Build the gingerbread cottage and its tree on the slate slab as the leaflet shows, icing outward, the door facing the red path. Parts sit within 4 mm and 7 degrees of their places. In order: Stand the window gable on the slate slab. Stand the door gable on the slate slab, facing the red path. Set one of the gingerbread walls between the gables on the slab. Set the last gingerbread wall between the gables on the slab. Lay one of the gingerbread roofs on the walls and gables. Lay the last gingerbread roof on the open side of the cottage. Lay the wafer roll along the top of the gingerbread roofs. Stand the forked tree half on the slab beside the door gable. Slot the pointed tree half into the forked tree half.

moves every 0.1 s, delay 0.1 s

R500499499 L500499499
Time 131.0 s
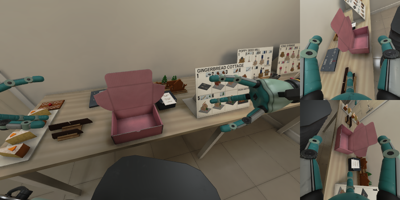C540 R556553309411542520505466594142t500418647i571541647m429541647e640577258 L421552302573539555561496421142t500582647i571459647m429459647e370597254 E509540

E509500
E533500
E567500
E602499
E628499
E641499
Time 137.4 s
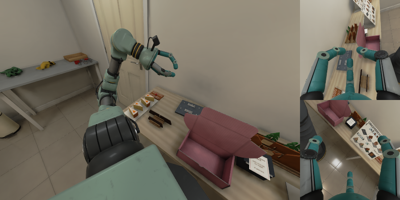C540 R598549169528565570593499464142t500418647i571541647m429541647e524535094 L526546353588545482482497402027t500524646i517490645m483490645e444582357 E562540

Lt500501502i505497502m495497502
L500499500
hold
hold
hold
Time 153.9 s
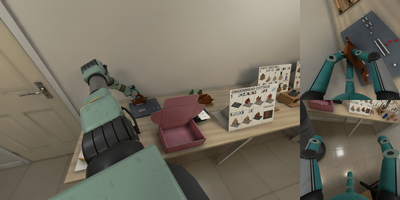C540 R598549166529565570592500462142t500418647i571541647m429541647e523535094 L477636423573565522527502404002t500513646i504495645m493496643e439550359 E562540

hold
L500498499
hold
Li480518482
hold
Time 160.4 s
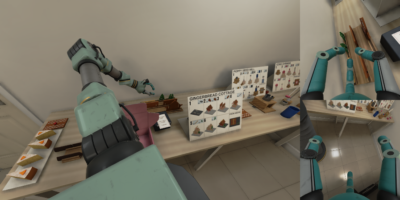C540 R597549166529565570592500462142t500418647i571541647m429541647e524535094 L505616412577558525530501405030t500523647i520489646m480489646e439530355 E562540

B539490499
B531492500
B521494500
B512497500
hold
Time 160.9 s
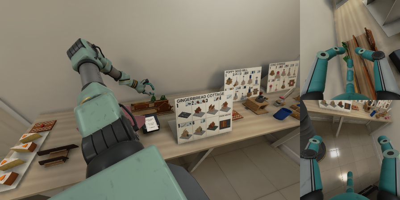C540 R597549166529565570592500462142t500418647i571541647m429541647e521535094 L505616412577558525530501405030t500523647i520489646m480489646e436530354 E562540

hold
hold
hold
hold
hold
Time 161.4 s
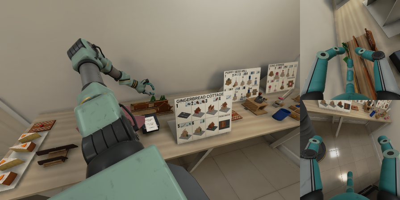C540 R598548166529565570592500462142t500418647i571541647m429541647e523535094 L506616412578558525530501405030t500523647i520489646m480489646e438531354 E562540

hold
hold
hold
L505499495
L514501491
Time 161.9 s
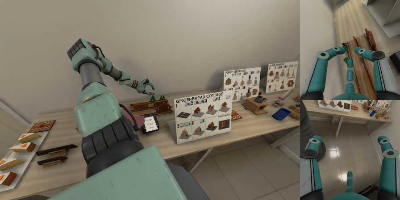C540 R598549166529565570592500462142t500418647i571541647m429541647e523535094 L506616412577558525530501405030t500523647i520489646m480489646e438531354 E562540

L527502484500501499500
L537504479500502499500
L542505473500504499500
L542506471500505499500
L535510475
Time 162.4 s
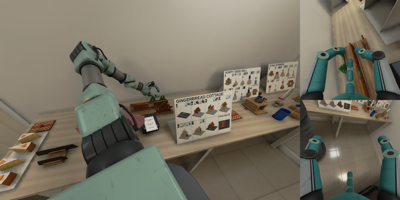C540 R598549166529565570592500462142t500418647i571541647m429541647e523535094 L519618404579557523528500404030t500523647i520489646m480489646e438535356 E562540

L526514482500503500500
L515516489500502500500
L507514495
L501509498500501500500
hold
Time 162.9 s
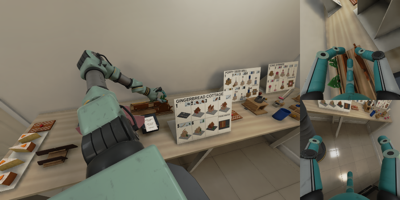C540 R598549166529565570592500462142t500418647i571541647m429541647e523535094 L528624398580557520524500403030t500523647i520489646m480489646e439542358 E562540

hold
hold
L500502499
L500508499
L500517499
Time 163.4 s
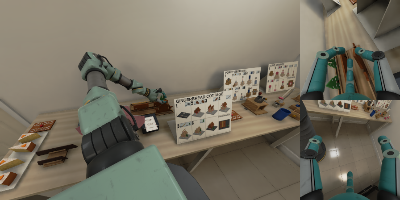C540 R598549166529565570592500462142t500418647i571541647m429541647e523535094 L528625398580557519524500403030t500523647i520489646m480489646e439543358 E562540

L500523499
L500525499
L500523499
L500517499
L499511499
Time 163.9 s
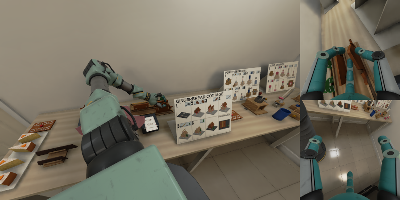C540 R598549166529565570592500462142t500418647i571541647m429541647e523535094 L529636398580557519523500403030t500523647i520489646m480489646e441552360 E562540

L499505499
hold
hold
Lt500495500i497501500m503502500
Lt500494500i496502500m504502500
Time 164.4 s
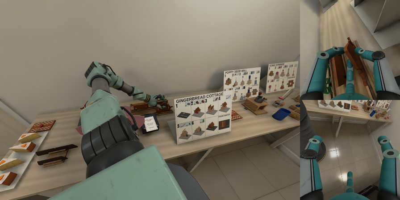C540 R598549166529565570592500462142t500418647i571541647m429541647e523535094 L528638398580557519524500403029t500522647i520489646m480489646e441554360 E562540

Lt500494500m504502500
Lt500494500i496502500m504502500
Lt500494500i496502500m504502500
Lt500494500m504502500
Lt500499499i496502500m504503500
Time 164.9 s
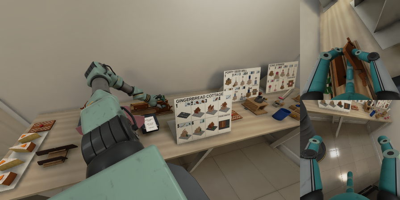C540 R598549166529565570592500462142t500418647i571541647m429541647e523535094 L528638398580557519524500403015t500513647i514491647m486491647e441553360 E562540

Lt500500499i496503500m500501500
Li495504499
Li495504499
Li495504500
Li495504500
Li495504499
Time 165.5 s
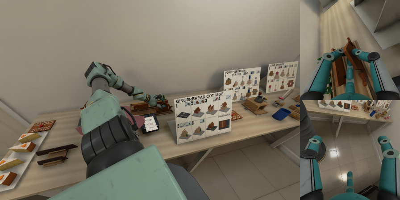C540 R598549166529565570592500462142t500418647i571541647m429541647e523535094 L528638398580557519524500403012t500515647i510493648m486492647e441553360 E562540

Lt500495498i494505496m505503498
Lt500486493i484510488m516509491
Lt500479488i476515480m524514483
Lt500477486i476517479m522514483
Li478517481m519513485
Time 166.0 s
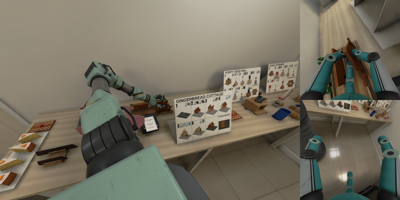C540 R598549166529565570592500462142t500418647i571541647m429541647e523535094 L528638398580557519524500403004t500513646i504494645m492495644e441553360 E562540

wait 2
L499493500i479518482
L499486500
L499476499500499501500
L497467498499496502500
L489455496497491504500i480519481m519514485
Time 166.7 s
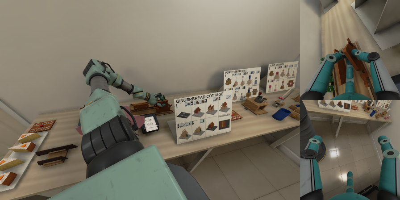C540 R598549166529565570592500462142t500418647i571541647m429541647e523535094 L528633398579558520524500403003t500513646i503495645m492495644e440551359 E562540

L478446494495486506500
L465448491495482508500
L456456490494480508500e464463466
L453469490494479508500i481519482m518514486e462476465
L453477493494478507500e471479469
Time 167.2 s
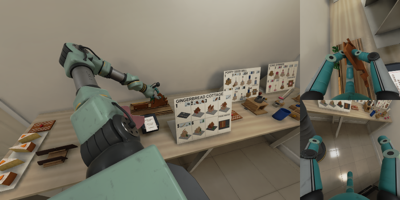C540 R598549166529565570592500462142t500418647i571541647m429541647e523535094 L514613396565568534549497413003t500513646i504495645m493495644e427530347 E562540

L456484496495478507500e475487473
L458488499496478507500e481489477
L461492501496478507500t500477486i482520482
L463494502496477506500
L465495503496477506500
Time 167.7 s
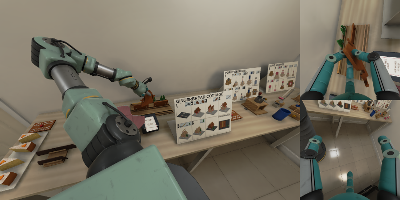C540 R598549166529565570592500462142t500418647i571541647m429541647e523535094 L497608395546576546573497432002t500513646i504495645m493495644e419526338 E562540

L466496504497477505500
L467497504497477505500m517513487
L468499505498476505500
L469500504498476505500
L469500504499476505500
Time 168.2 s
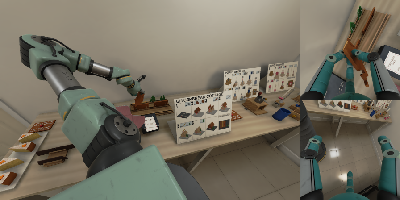C540 R598549166529565570592500462142t500418647i571541647m429541647e523535094 L480608398520581555594502465002t500513646i504495645m493495644e417524334 E562540

L470500503499477504500i483521482m516513487
L470501503499477504500
L471501503499476503500
L471502502500476503500
L472502501500476504500
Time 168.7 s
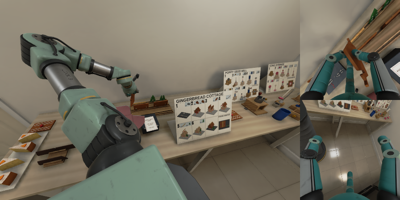C540 R598549166529565570592500462142t500418647i571541647m429541647e523535094 L466608399495582557600506500002t500513646i504495645m493496644e418523335 E562540

L472502500501476504500
L472502499501476504500t500476485i484522482m515513488
L472502497501476503500
L472503496501476503500
L473503495502477503500
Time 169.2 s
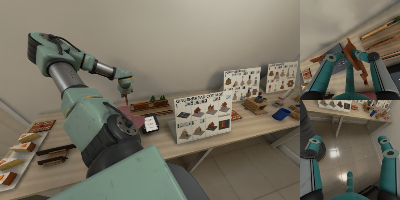C540 R598549166529565570592500462142t500418647i571541647m429541647e523535094 L453610398472581551593511535002t500513646i504496645m492496644e420523338 E562540

L474504494502477504500
L474503493502477504500
L474504492502476503500e505506507
L474503492503476503500i485522483m514513489e505506507
L474504491503476504500e504507507
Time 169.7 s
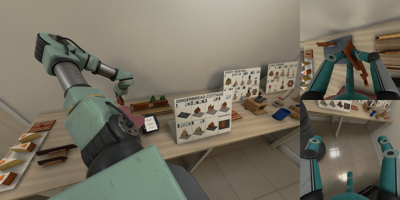C540 R598549166529565570592500462142t500418647i571541647m429541647e523535094 L442612396453578542577513562002t500513646i504496645m492496644e422524340 E562540

L474504490503477504500
L473504489503477504500
L473504489504477504500
L472504489504476505500
L471505489504476505500t500476484i485523483m513512490
